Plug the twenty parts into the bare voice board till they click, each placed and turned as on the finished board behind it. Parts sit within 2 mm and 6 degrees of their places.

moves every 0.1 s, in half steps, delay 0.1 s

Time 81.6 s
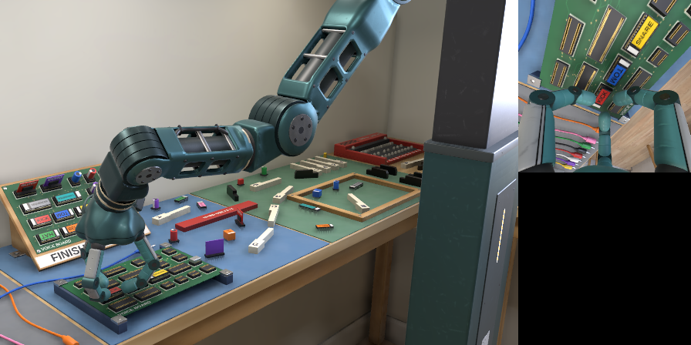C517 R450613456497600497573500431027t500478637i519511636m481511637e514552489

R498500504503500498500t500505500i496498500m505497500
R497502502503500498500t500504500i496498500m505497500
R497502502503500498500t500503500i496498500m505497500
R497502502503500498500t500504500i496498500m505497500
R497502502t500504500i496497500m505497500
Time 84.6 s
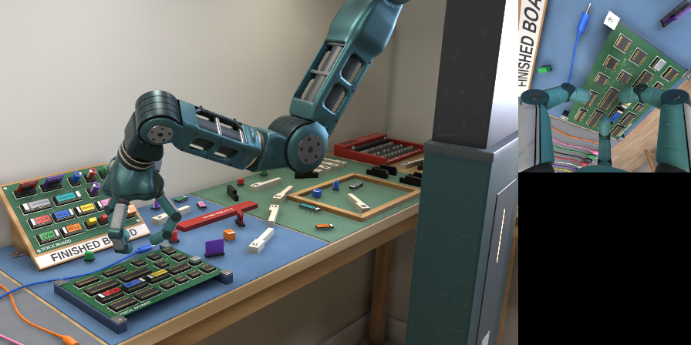C517 R455605490500600499573500432046t500468636i527515637m473516636e524566509

R525500630502498499500
R527500629
R527500629503498500500
R525500630
R524500628500498500500
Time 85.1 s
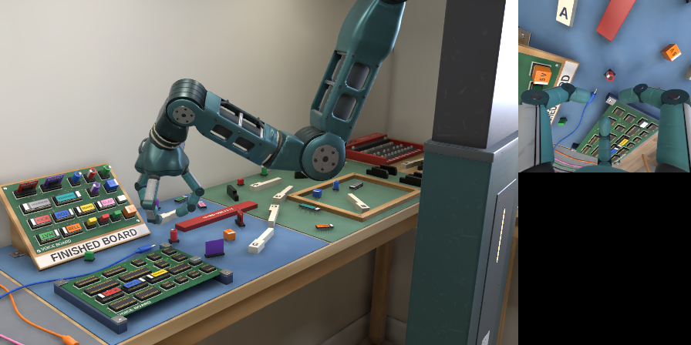C517 R461605520500600500574500433046t500468636i527515637m473516636e533572521

R524500628500498500500
R527502629
R527504629503498500500
R525508627
R524520618502498499500
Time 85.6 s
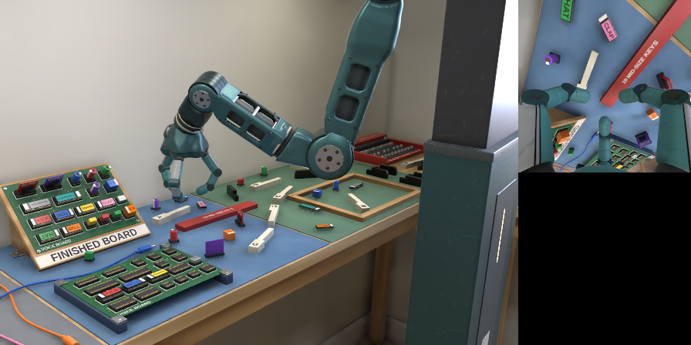C517 R468605557500600500576500434046t500468636i527515637m473516636e541575532

R522530605
R515534575
R508534546501500502500
R503532518
R501530504
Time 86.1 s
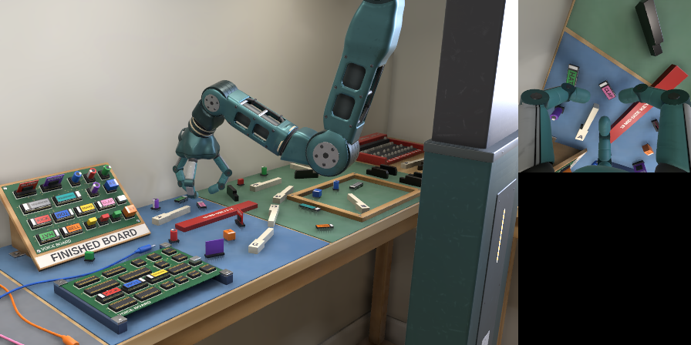C517 R472614574500600499576500435046t500468636i527515637m473516636e543575536

R500520500
hold
hold
R500500500
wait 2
R499508498t500504500i495497500m504497500
R499516498t500510500i490494500m509495500
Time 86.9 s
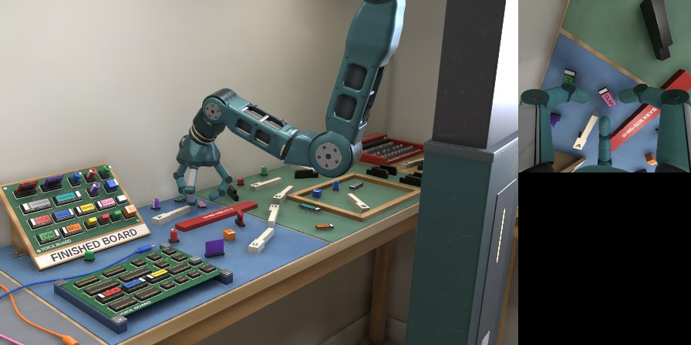C517 R472616574500600500576500435046t500469636i527515637m473516636e543575536

R499518498t500511500i490494500m510494500
R500514500t500511500m510494500
R500510500i495497500m504498500
Rt500501500m504498500
Rt500496499i497499498m501499499
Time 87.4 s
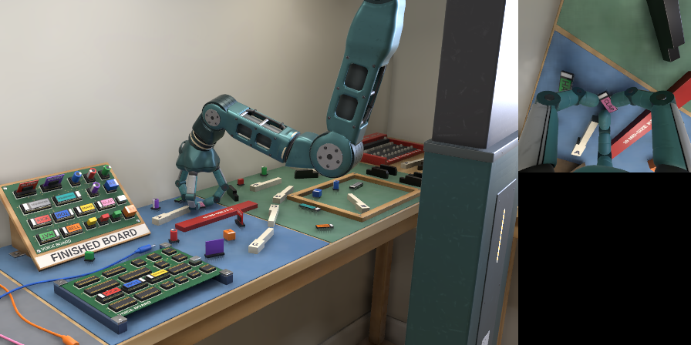C517 R471619574500600500576500435020t500482636i516510637m484509636e544575536

Rt500497499i496498497m503499498
Rt500499499
hold
hold
R502496499
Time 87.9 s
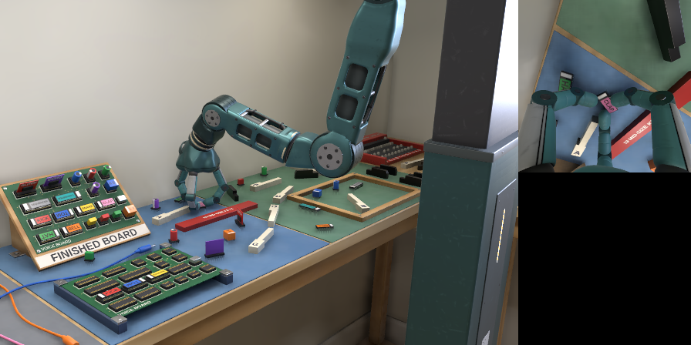C517 R472620574500600500576500435022t500480635i516509637m484509636e544575536

R500490500
R500478500i497498498m502499499
R498466497498502501500t500499500
R488456487491514504500
R476454470480528510500
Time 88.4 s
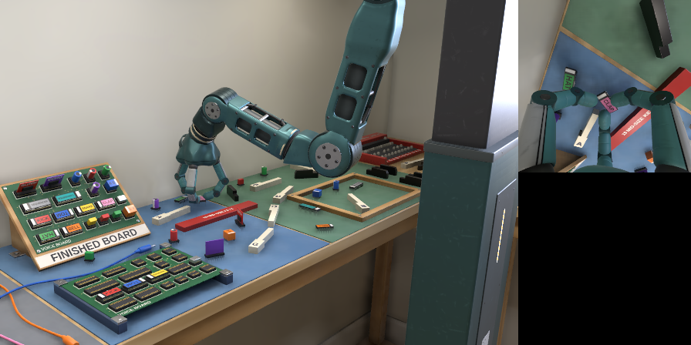C517 R471613573499600498573499432022t500479635i516509637m484509636e542575536

R461456449468544513500
R452460431457556516500
R447464417451562518500
R450470410450564516500
R453474408449564515500
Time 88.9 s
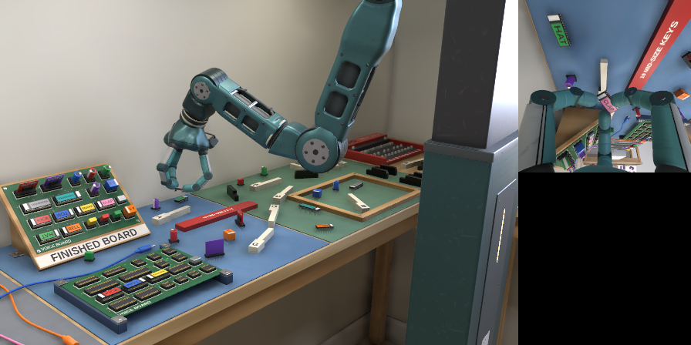C517 R459603554476592468536478409022t500479635i516509636m484509636e536573537

R456476408448566513500
R459478409447566511500
R462480409447568509500
R467482413446570504500
R472484417444572501500
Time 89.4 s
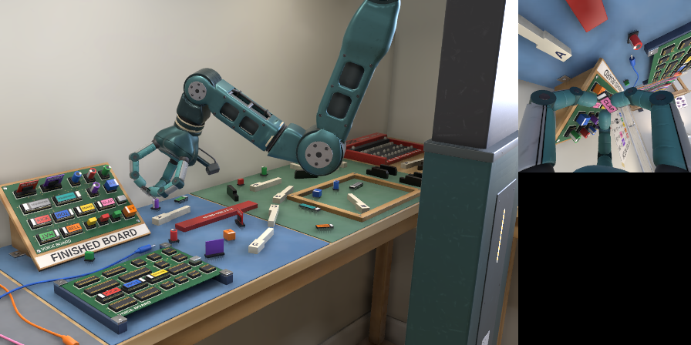C517 R448597530444569455486438422022t500479635i516509636m484509636e537574532

R477486423446576497500
R481490430446578494500
R489494437449578490500
R495496445448578486500
R502498449450578482500t500501500
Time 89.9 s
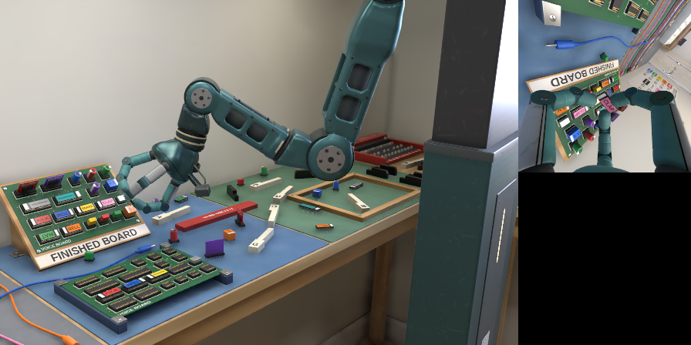C517 R443594513422556473447417482022t500479635i516509636m484509636e539574527

R508504453450578479500
R518508453452578475500
R524510455454578471500
R532512455457578467500
R538516453457578464500
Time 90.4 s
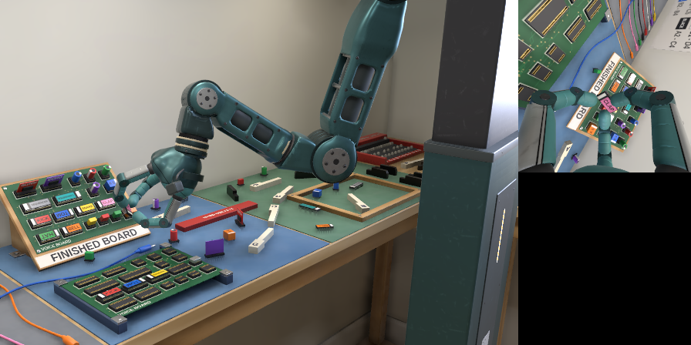C517 R448597501428569502443438554022t500479636i516509636m485509636e538574523

R544518451459576460500
R548518450460574458500
R552520452463572455500
R554524456464572454500
R554526459466570453500
